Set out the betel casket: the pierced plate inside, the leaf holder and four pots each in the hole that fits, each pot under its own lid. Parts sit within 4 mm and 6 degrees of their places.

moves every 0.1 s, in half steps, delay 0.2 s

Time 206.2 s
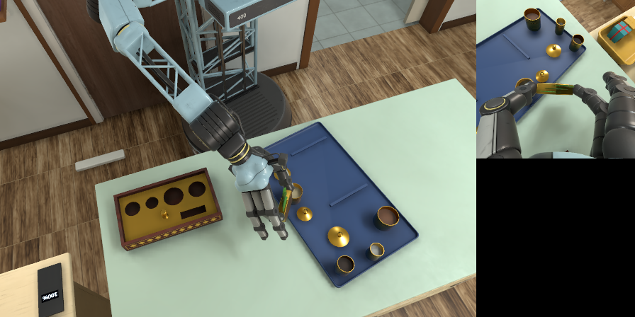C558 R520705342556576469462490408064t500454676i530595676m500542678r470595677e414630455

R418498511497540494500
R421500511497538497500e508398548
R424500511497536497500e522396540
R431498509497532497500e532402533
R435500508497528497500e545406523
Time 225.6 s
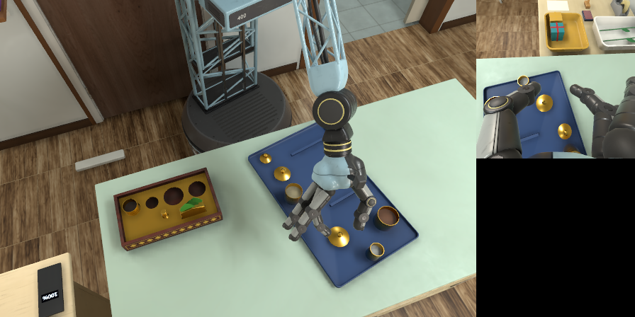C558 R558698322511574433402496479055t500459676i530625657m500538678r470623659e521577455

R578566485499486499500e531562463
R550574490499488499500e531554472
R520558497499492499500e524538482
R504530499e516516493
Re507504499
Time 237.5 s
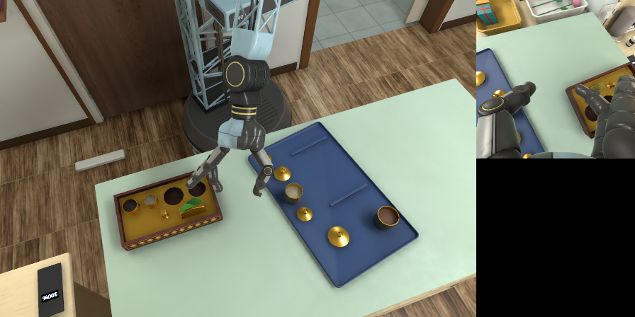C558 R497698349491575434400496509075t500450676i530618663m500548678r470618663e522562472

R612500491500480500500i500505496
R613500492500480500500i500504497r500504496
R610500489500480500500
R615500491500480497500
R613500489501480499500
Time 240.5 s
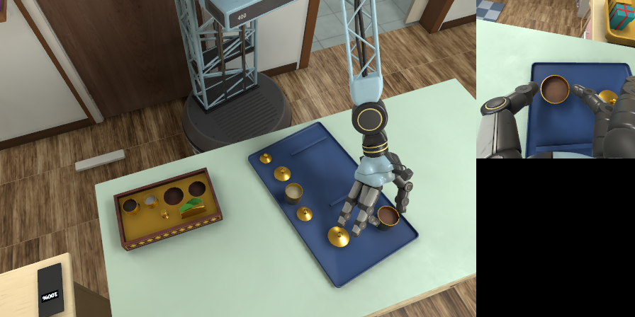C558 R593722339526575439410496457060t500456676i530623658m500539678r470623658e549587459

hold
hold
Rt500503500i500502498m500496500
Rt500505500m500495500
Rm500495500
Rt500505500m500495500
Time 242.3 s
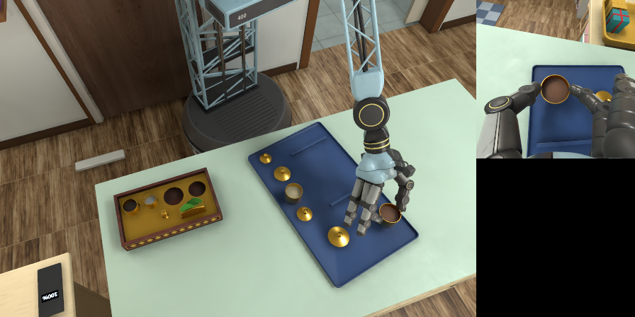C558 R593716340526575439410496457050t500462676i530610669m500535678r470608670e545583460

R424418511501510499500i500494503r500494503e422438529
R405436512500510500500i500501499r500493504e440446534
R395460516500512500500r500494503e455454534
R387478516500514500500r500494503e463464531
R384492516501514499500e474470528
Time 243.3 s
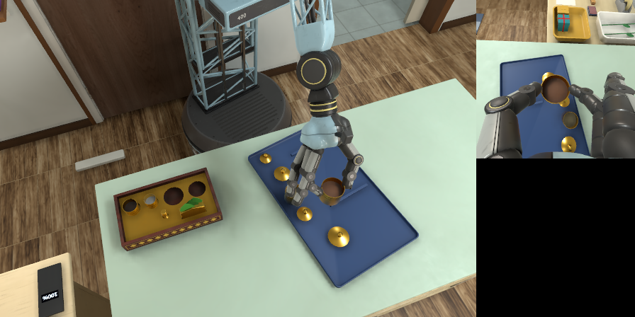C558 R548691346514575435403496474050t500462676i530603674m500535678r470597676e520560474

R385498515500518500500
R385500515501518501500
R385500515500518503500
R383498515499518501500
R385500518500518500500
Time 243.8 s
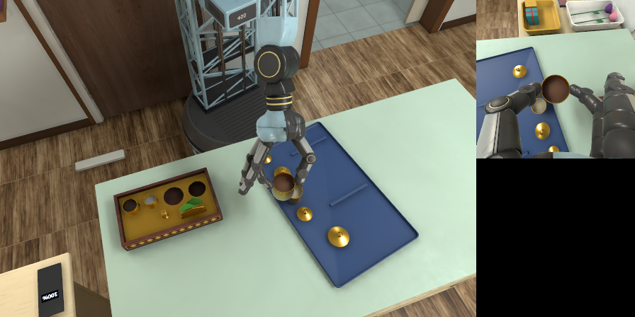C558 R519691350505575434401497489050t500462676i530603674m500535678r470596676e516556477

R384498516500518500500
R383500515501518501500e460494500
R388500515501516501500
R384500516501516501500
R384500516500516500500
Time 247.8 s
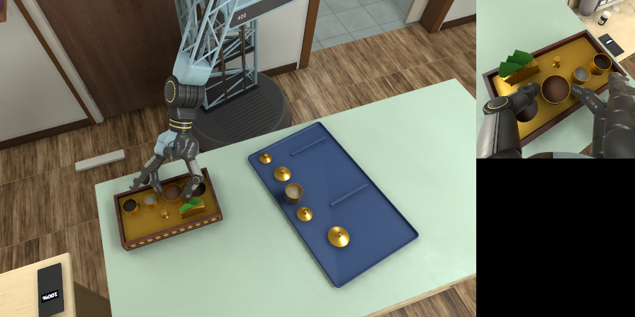C558 R447721360481574436403496525056t500459676i530604673m500539678r470597675e508576453

R548428500501496499500i500513490m500502500r500515489
R582442501501490499500i500509493r500511491
R609466499503486500500i500505495r500506494
R616484501503484500500i500503497r500503497e532478533
R617498499503482500500r500505496
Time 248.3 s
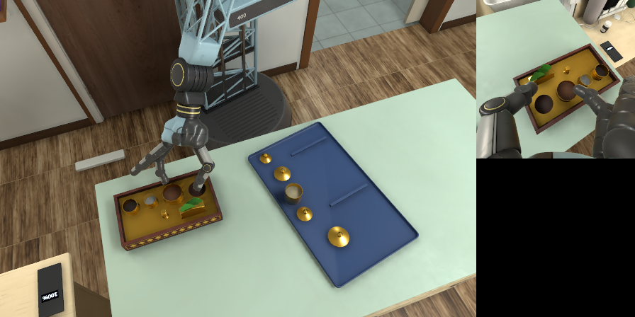C558 R458706360484575436402497521068t500453676i530623659m500545678r470621660e508565465

R616498501501480499500i500503497r500505496
R620500499503478497500r500505496
R620500499504480499500
R616500501503480500500i500503497
R619500501503480500500e520494514
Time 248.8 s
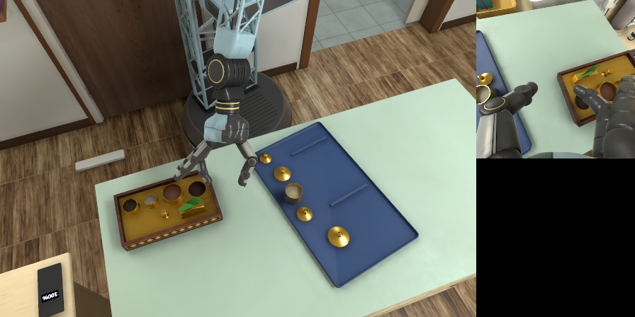C558 R488705360494576436400497505068t500453676i530620661m500545678r470624658e517561471

R619500501501480499500i500503497e513496510
R615500499501480499500i500503497e514498509
R616510501503482500500i500503497
R610522501503484500500i500503497
R579542498501488499500
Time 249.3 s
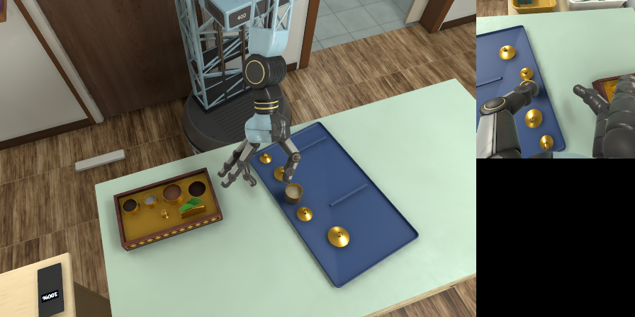C558 R518705359505578437401496488068t500453676i530618663m500545678r470625657e523560474

R542554500
R514540500
R504516501500498500500
Ri500506495
hold
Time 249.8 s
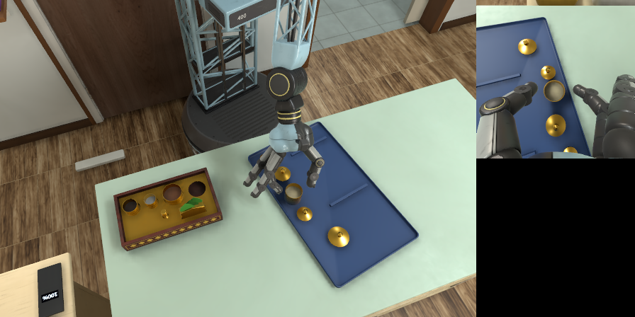C558 R532715359509578438402497481068t500453676i530616665m500545678r470625657e534567471

hold
R499510501t500503500i500507493m500497500
R499522501t500505500m500495500
R499532501m500495500
R501532501t500502500i500505495r500499501
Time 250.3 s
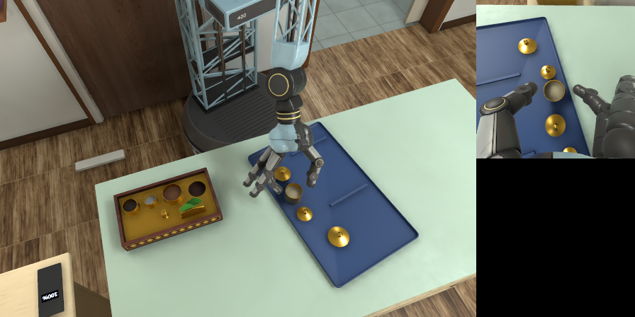C558 R532716360510578439402497480066t500454676i530619662m500544678r470625657e534567471

R501524501t500506499i500503497m500491498r500496503
R500520500t500501500i500506495m500499500r500499500
Rt500505500i500504496m500493499r500498501
Rt500499501i500505496m500503501r500503498
Ri500503497
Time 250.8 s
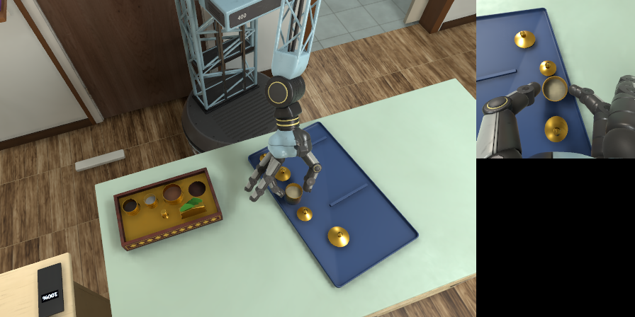C558 R532722360510578439402497480054t500459675i530620661m500536677r470622659e539572467

Rt500498500
hold
Rt500504500m500496500
Rt500505500m500495500
Rm500495500
Rt500505500m500495500
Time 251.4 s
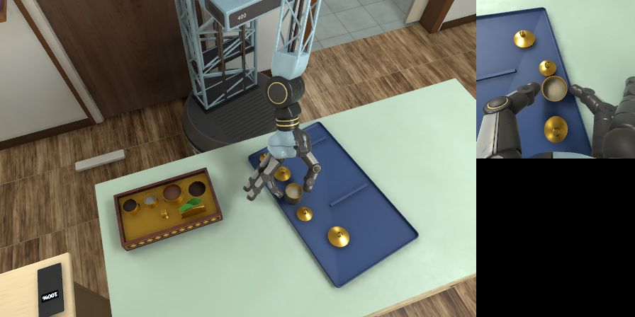C558 R532722360510578439402497480055t500459676i530624657m500538678r470624657e539572467

Rt500499500m500495500
Rt500499500m500495500
Rt500503499m500496499
Rt500509498i500494505m500490497r500497502
Rt500514497i500493506m500485495r500493506
Ri500492506m500484495r500490508
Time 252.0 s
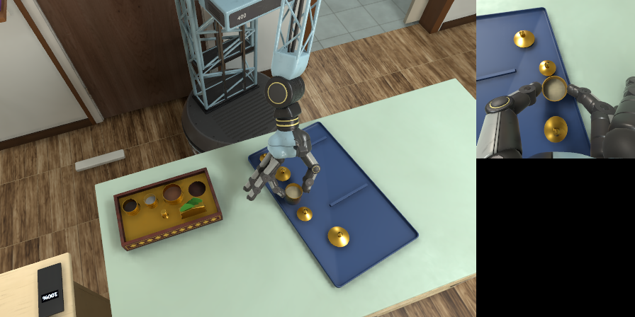C558 R532722360510578439402497480045t500463676i530624657m500531678r470624658e539572467

R499488501t500513497i500492506m500483495r500492506
R496468501i500492506r500494504
R480444503500504500500i500492505r500497502e457458525
R456428504500512500500i500492505e447448535
R431432507500522500500i500492505e457454536
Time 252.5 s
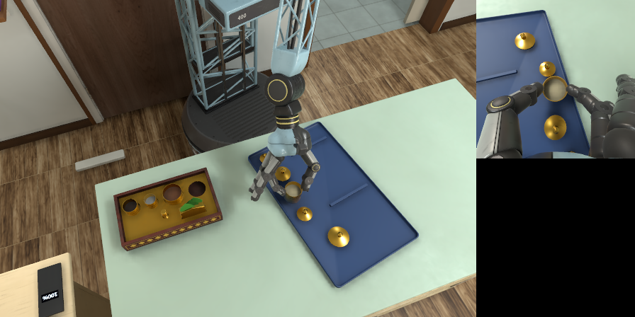C558 R531718360510578438402496480042t500465676i530612667m500531678r470607671e538571468

R415450508500530500500i500492505e483470531
R409470508500536500500i500492505e510488521
R409484508500538500500i500492504r500502498e527502513
R412492508500538500500e535510504
R415498508501538501500e537516497
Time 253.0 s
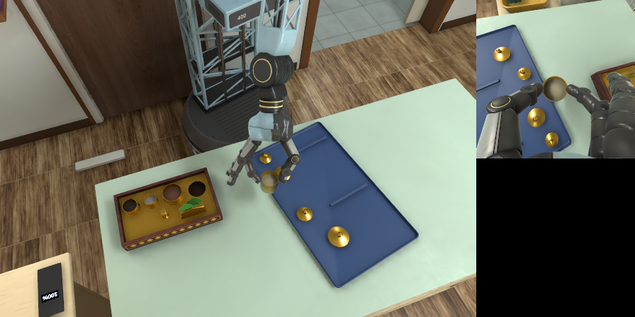C558 R512706361496578438400497503042t500465676i530600674m500531678r470605672e531562476

R415500505501538501500i500497501e533518493
R415500505501540501500e523518489
R415500505499540501500e511516486
R412500505499538501500
R405502506499538501500
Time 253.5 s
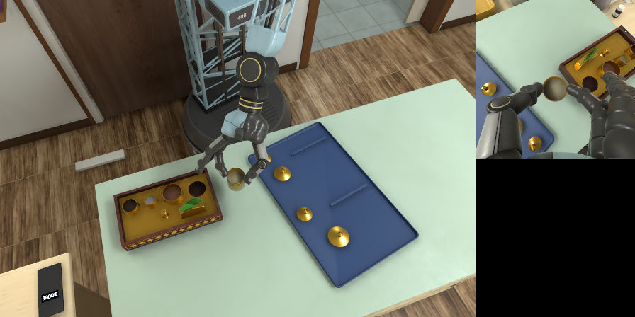C558 R490705363476579443407497535042t500465676i530595676m500531678r470601674e536564475

R398502508501538501500
R411506506501530501500e476512473
R431510504500522500500e480512474
R458510503499514501500e492512483
R482504501e500508492
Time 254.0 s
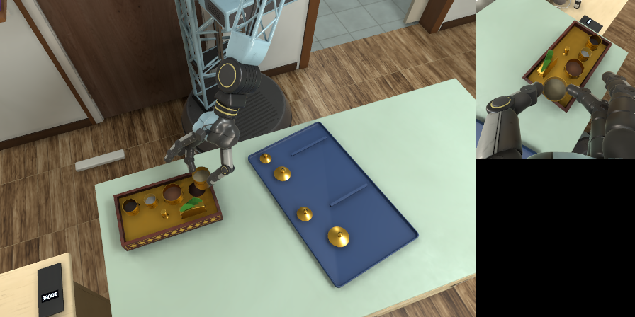C558 R467706365461579452421497561042t500465676i530594676m500531678r470601674e533567470

Re504504499
hold
hold
R501522499
R503544497
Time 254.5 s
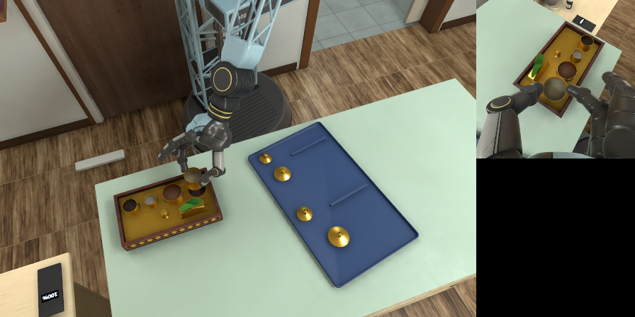C558 R464707365458578454423497564042t500465676i530594676m500531678r470601674e531569468

R503548497
R501532499
R499524501
R500530500
R501528499
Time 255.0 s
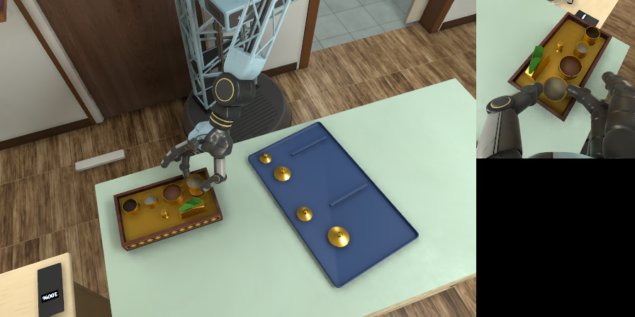C558 R464716365458578454424497564042t500465676i530594676m500531678r470601674e536575463

R501520501
R500510500
hold
hold
hold
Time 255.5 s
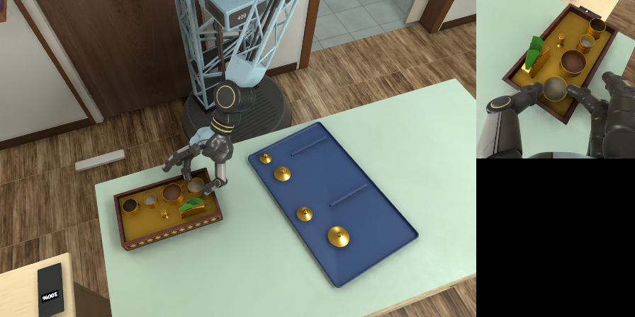C558 R464721365458578454423497564042t500465676i530594676m500531678r470601674e540581460

R500502500t500509498m500487497r500505497
R500504500t500503499m500496499r500502499
Rt500499500m500501500r500501500
Rr500499500
Rt500499500
R499498501t500499500m500501500r500498501
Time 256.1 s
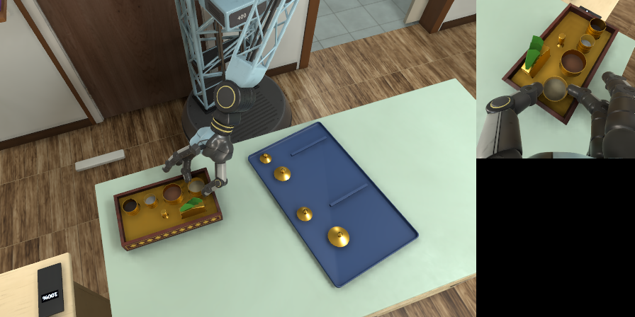C558 R464721365458578454423497564044t500464676i530594676m500532678r470603674e540581460

R499490501t500497500i500506497m500504500r500502500
R503478500t500492500i500514493m500509500r500509495
R518462493500496500500t500491500i500517491r500513491
R540452486500492500500t500494500i500516490m500505500r500517488
R568458475500486500500t500499500i500516489
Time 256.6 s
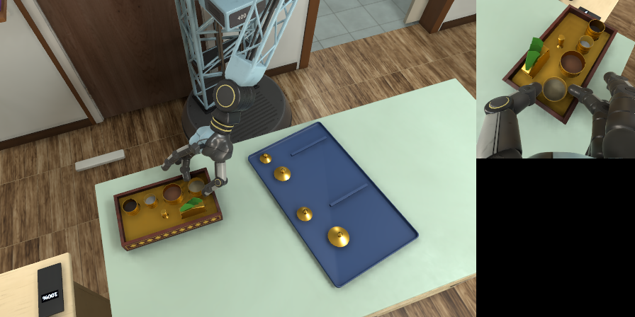C558 R464720365458578454424497564052t500461676i530600674m500536678r470604673e539579460

R595476465500478500500i500513490r500510492
R609492460500472500500i500509493
R611498461500468500500r500505496
R608498461500466500500i500504496
R609500460500464500500i500503497
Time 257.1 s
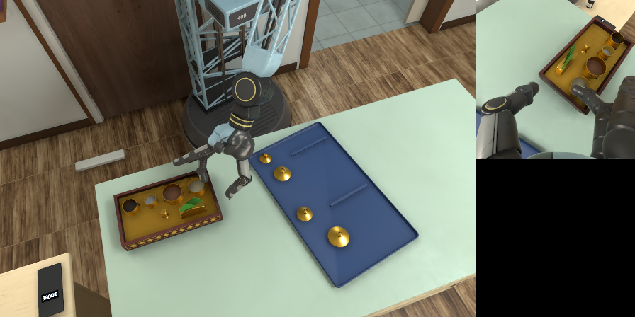C558 R482712358465578448415496552061t500456676i530621660m500541678r470616664e539573467

R609500460499464499500r500505495
R609500460499462499500i500504497r500504496
R608500461500462497500
R606498460500462497500i500502498r500505496
R606498460499462499500
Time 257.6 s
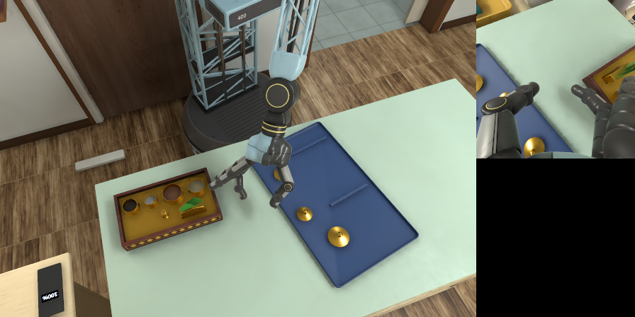C558 R510712348482578440403496524061t500456676i530623659m500541678r470621661e540573467

R611500461499462499500
R611502461500464500500r500501499
R605500458501466499500e425514456
R606502457500468497500e430524451
R611512458500470497500e438538446
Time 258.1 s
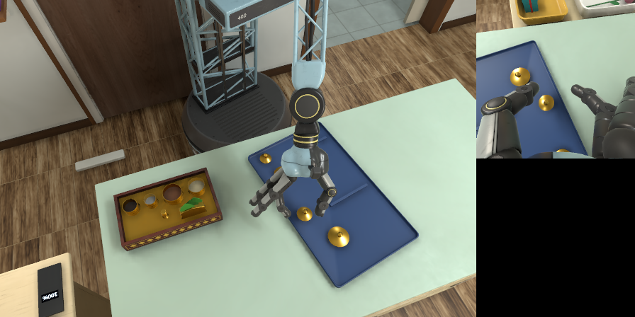C558 R538712338501578438400496493061t500456676i530625657m500541678r470625657e531574461

R587530465499476499500e466544452
R547542482499486499500e500540466
R523532494500492497500e513526485
Re513510496
Re504500501
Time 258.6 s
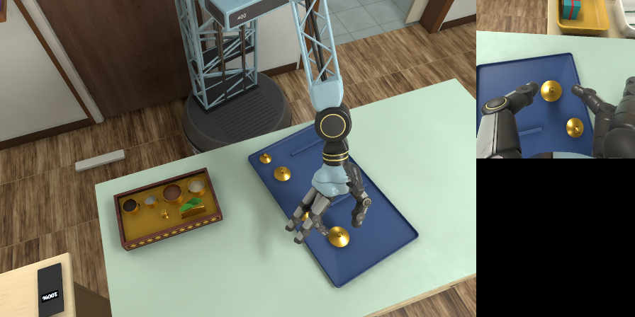C558 R560717329514578439404495472061t500456676i530625657m500541678r470625657e521583450

hold
hold
hold
R500504500t500503500m500497500
R500510500t500507500m500493500
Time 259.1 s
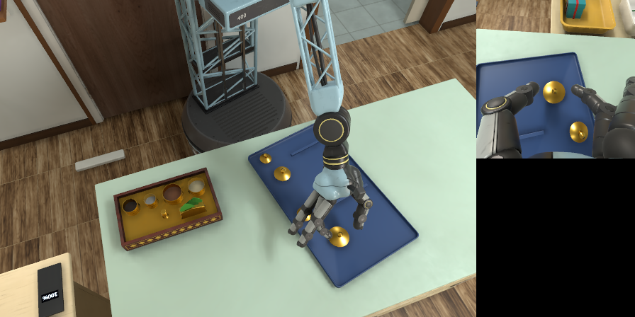C558 R561719329516578440404497471061t500456676i530625657m500541678r470625657e522584450

R499514501t500510500m500490500
R497514500t500512500m500488500
R499512501t500512500m500488500
R500514500t500512500m500489500
R500514500t500502499m500497499
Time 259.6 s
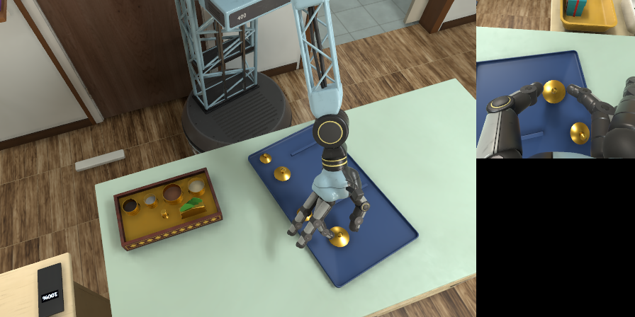C558 R561721329516578440404497471040t500466676i530625657m500530678r470625657e524585449

R500514500t500506498i500496504m500491497r500497503
R500512500t500502500i500500499m500498500r500500499
R500512500t500503501i500501499m500498501r500500499
R500510500t500502501i500502498
R500508500t500502500i500501500m500496499r500501500
